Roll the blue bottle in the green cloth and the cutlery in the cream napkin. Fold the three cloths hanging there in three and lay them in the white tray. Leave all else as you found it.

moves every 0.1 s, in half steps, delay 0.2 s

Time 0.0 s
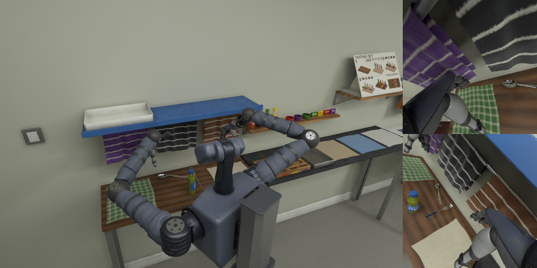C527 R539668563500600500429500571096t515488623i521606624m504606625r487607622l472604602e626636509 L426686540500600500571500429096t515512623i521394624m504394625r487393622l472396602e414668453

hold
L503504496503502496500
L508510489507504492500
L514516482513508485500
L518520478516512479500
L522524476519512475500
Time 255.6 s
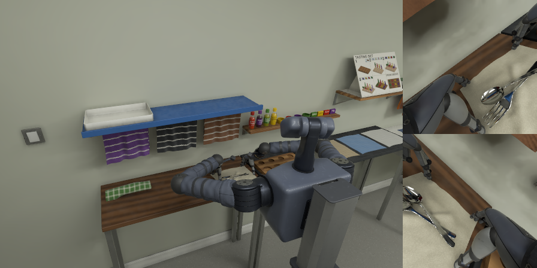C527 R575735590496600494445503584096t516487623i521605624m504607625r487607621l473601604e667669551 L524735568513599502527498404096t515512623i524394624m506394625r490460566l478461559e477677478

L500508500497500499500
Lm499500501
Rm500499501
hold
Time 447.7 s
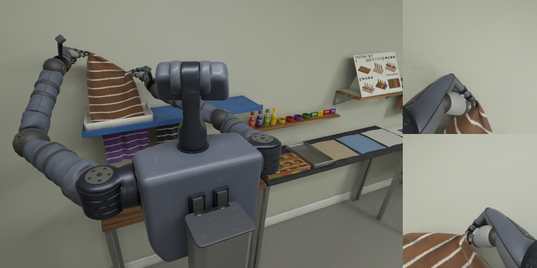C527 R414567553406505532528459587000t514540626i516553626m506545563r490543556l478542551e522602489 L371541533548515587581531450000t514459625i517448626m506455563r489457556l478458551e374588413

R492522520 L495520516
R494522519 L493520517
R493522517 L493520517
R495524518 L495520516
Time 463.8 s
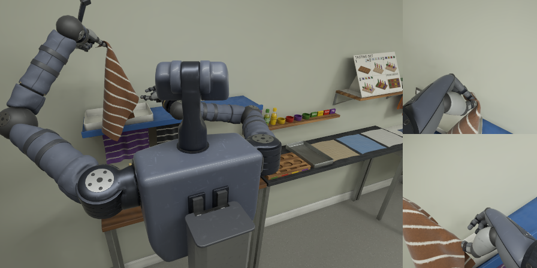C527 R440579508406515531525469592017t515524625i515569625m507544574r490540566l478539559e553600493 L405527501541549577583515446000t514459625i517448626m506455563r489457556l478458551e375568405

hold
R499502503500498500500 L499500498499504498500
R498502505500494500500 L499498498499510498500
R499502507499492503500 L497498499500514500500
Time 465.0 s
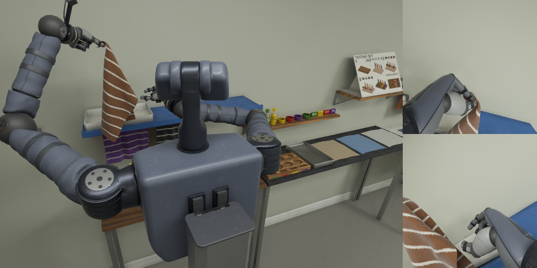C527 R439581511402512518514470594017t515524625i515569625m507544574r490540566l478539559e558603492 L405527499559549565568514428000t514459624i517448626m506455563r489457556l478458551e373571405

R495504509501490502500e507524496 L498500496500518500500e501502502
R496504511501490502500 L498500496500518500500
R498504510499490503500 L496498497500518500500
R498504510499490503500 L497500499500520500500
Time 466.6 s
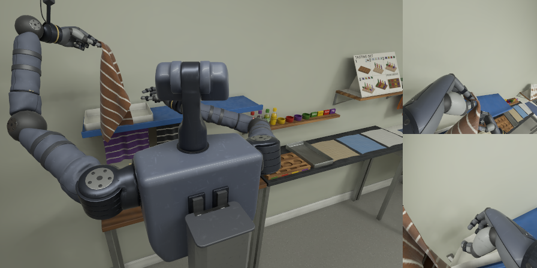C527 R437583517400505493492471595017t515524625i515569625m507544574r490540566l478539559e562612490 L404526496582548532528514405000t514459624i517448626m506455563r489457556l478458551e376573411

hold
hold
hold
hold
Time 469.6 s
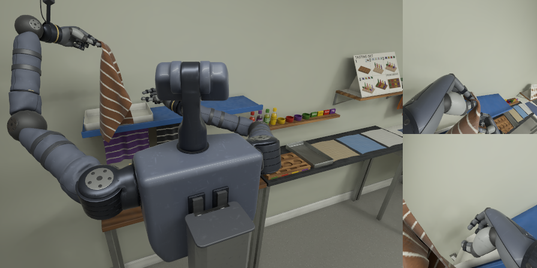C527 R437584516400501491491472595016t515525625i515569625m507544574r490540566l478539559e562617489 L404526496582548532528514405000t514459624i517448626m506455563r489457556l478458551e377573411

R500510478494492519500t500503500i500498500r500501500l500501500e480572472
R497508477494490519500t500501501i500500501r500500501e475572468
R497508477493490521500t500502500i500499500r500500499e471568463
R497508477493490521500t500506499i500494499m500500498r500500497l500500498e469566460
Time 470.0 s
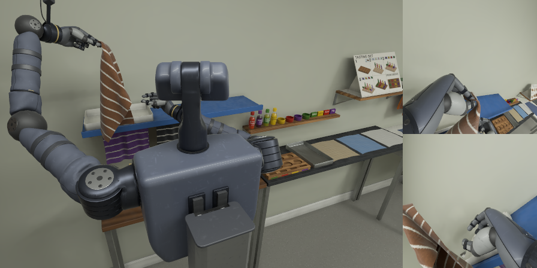C527 R438586511402488485489475596010t515529624i515566625m507543574r490540566l479539560e559633483 L404526496582548532529514405000t514459624i517448626m506455563r489457556l478458551e377573411

R496508478493490521500t500502500i500499500m500501500r500500499l500499500
R494508478491490522500t500505499i500496499m500501499r500500499l500500499
R491504478494494519500t500499500i500501500m499500501r500500502l500500501
R489500478497496513500t500504499i500496499m499500500r500501500l501500500
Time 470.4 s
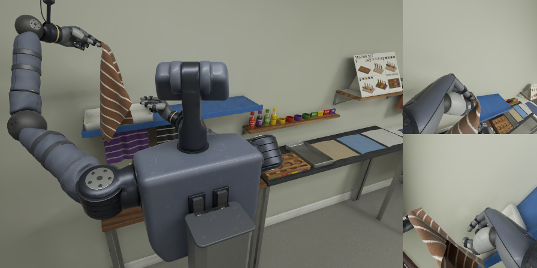C527 R438587506406472479485478596005t515533624i515563625m507543573r490540564l479540558e552647475 L404526496582548532528514405000t514459624i517448626m506455563r489457556l478458551e377573411

R489498478498498505500t500499500i500501500m500500501r500500501l501500501
R489496478t500504499i500497499m500500499r500500499l501500499
R488496479t500496501i500502501m500500501r500500501l500500501
R485496483r500500501
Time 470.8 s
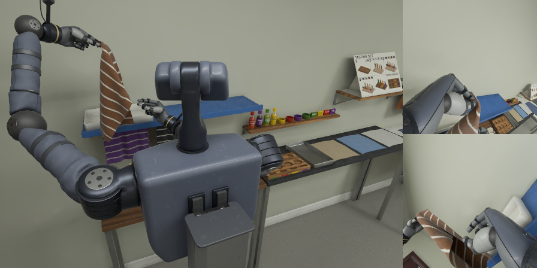C527 R436587501411460476483479596002t515535624i516561624m506543573r490541565l479539559e545655468 L404526496582548532529514405000t514459624i517448626m506455563r489457556l478458551e377573411

R481494485
R480492487
R480490492
R479488495
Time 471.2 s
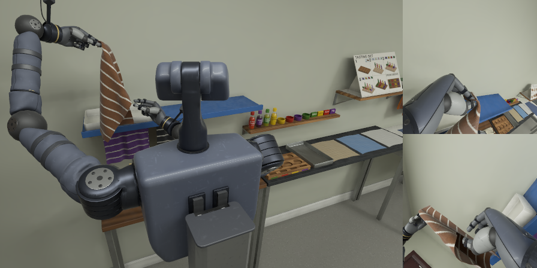C527 R432586496411460476483480596006t515532624i516563625m506543574r490540566l479539560e541656467 L404526496582548532528514405000t514459624i517448626m506455563r489457556l478458551e377573411

R479488495
R480488496
R481486498
R482484500
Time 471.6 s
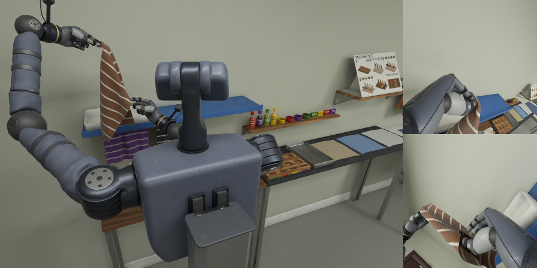C527 R428584495411460476483480596006t515532624i516563625m506543574r490540566l479539560e536655468 L404526496582548532529514405000t514459624i517448626m506455563r489457556l478458551e377573411

R482484500
R482484500
R483484502
R484482503
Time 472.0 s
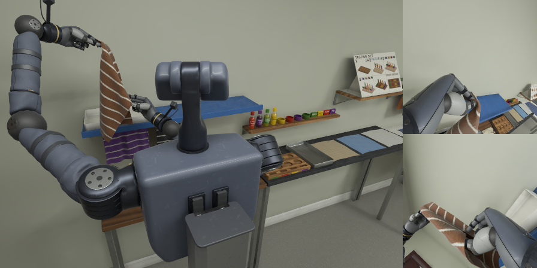C527 R423580495411460476483480596006t515532624i516563625m506543574r490540566l479539560e532652469 L404526496582548532529514405000t514459624i517448626m506455563r489457556l478458551e377573411

R484482503
R483484502
R483484502
R483484502
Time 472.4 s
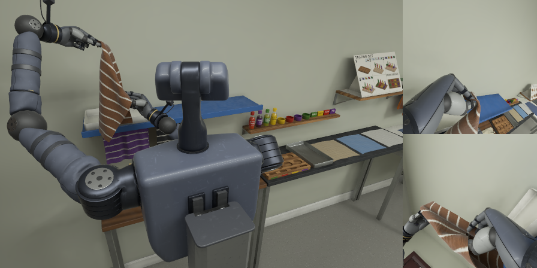C527 R419577496411460476483480596006t515532624i516563625m506543574r490540566l479539560e528649470 L404526496582548532529514405000t514459624i517448626m506455563r489457556l478458551e377573411

R487488502
R492492502
hold
hold
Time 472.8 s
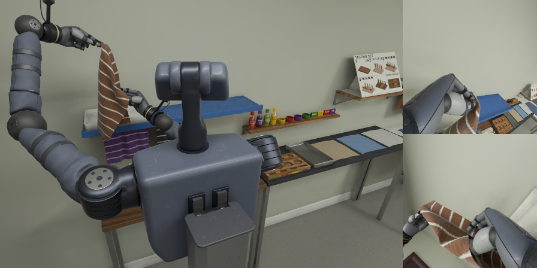C527 R416574496411460476483480596006t515532624i516563625m506543574r490540566l479539560e524647471 L404526496582548532529514405000t514459624i517448626m506455563r489457556l478458551e377573411

hold
hold
hold
hold
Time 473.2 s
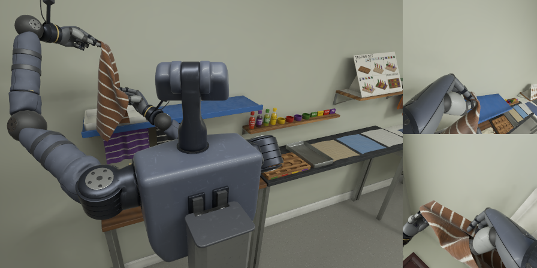C527 R415573496411460476483480596006t515532624i516563625m506543574r490540566l479539560e523646471 L404526496582548532529514405000t514459624i517448626m506455563r489457556l478458551e377573411

hold
hold
hold
hold
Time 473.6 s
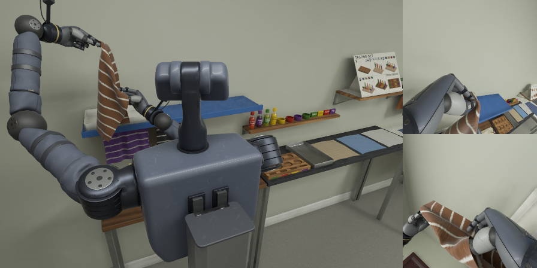C527 R415573496411460476483480596006t515532624i516563625m506543574r490540566l479539560e523646471 L404526496582548532529514405000t514459624i517448626m506455563r489457556l478458551e377573411

hold
hold
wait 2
R504504500
R506508499
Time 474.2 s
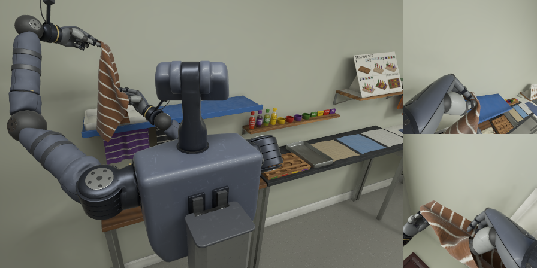C527 R415573496411460476483480596006t515532624i516563625m506543574r490540566l479539560e523646471 L404526496582548532529514405000t514459624i517448626m506455563r489457556l478458551e377573411

R509514500498498501500
R509518500
R507522501
R505522497501500502500
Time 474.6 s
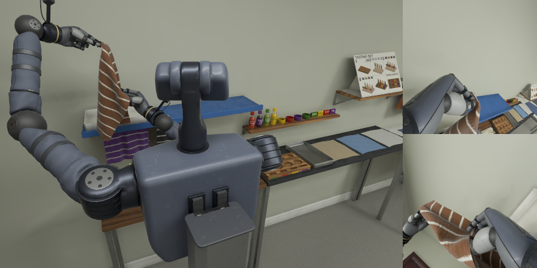C527 R416574496411460476483480596006t515532624i516563625m506543574r490540566l479539560e525648471 L404526496582548532528514405000t514459624i517448626m506455563r489457556l478458551e377573411

R504522496
R502522495
R500522496
R503522496
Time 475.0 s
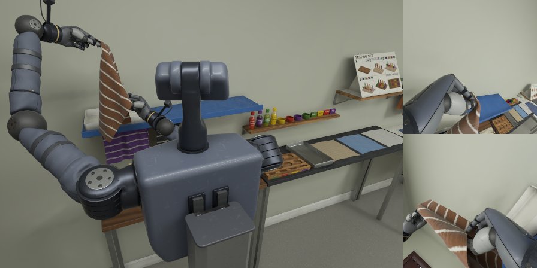C527 R418580496412459476483480596006t515532624i516563625m506543574r490540566l479539560e526652468 L404526496582548532528514405000t514459624i517448626m506455563r489457556l478458551e377573411

R503518496
R501510497
hold
R500502500
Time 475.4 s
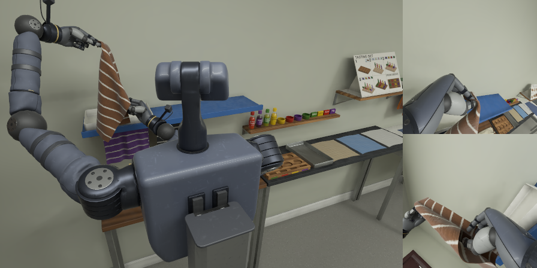C527 R418584495412459476483480596006t515532624i516563625m506543574r490540566l479539560e527655464 L404526496582548532528514405000t514459624i517448626m506455563r489457556l478458551e377573411

hold
hold
hold
hold
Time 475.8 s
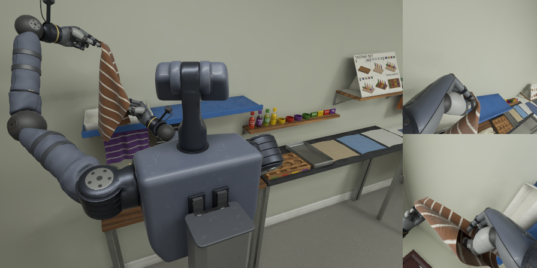C527 R418585495412459476483480596006t515532624i516563625m506543574r490540566l479539560e526655464 L404526496582548532529514405000t514459624i517448626m506455563r489457556l478458551e377573411

hold
hold
hold
hold
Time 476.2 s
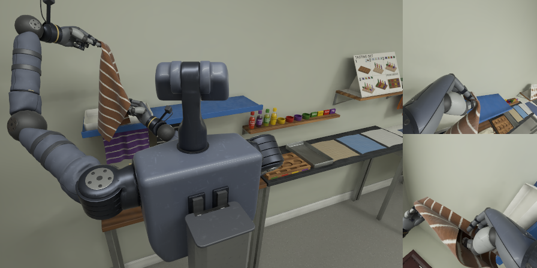C527 R418585495412459476483480596006t515532624i516563625m506543574r490540566l479539560e526655464 L404526496582548532529514405000t514459624i517448626m506455563r489457556l478458551e377573411

hold
hold
hold
hold
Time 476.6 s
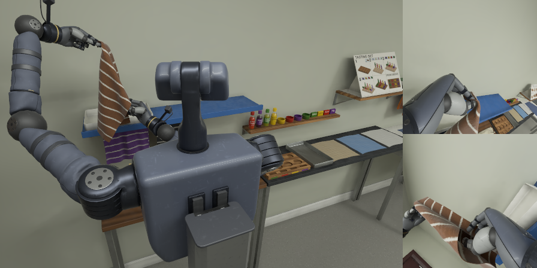C527 R418585495412459476483480596006t515532624i516563625m506543574r490540566l479539560e526655464 L404526496582548532529514405000t514459624i517448626m506455563r489457556l478458551e377573411

hold
hold
hold
hold
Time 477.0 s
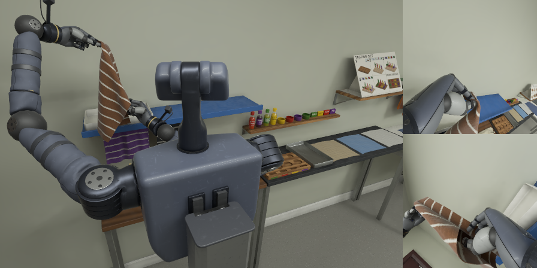C527 R418585495412459476483480596006t515532624i516563625m506543574r490540566l479539560e526655464 L404526496582548532529514405000t514459624i517448626m506455563r489457556l478458551e377573411

hold
hold
hold
R510502502
R520506504
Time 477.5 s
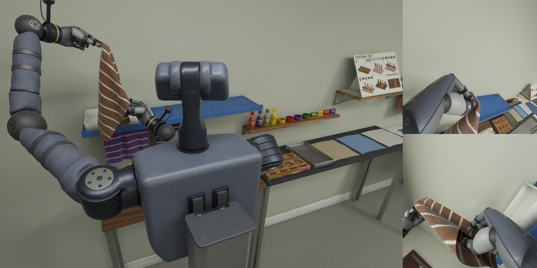C527 R418585495412459476483480596006t515532624i516563625m506543574r490540566l479539560e526655464 L404526496582548532529514405000t514459624i517448626m506455563r489457556l478458551e377573411

R529510508
R533514513501500497500t500499500
R536516514502502495500
R533516513503504492500t499497500i499502500e550490520
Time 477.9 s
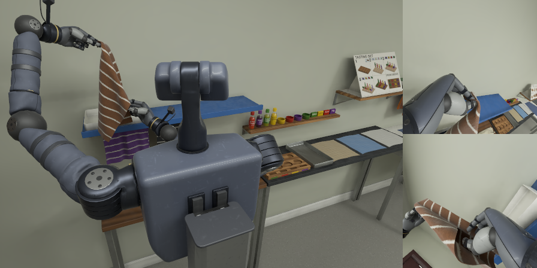C527 R420586495412459476483480596006t515532624i516563625m506543574r490540566l479539560e530656464 L403526496582548532529514405000t514459624i517448626m506455563r489457556l478458551e377573411

R529516513505506484500e556478533
R524516513507508479500t500496500i500504500e557468539
R522516514508510476500i500503500e553462539
R520516517508512476500t501497500i500504500e549458536
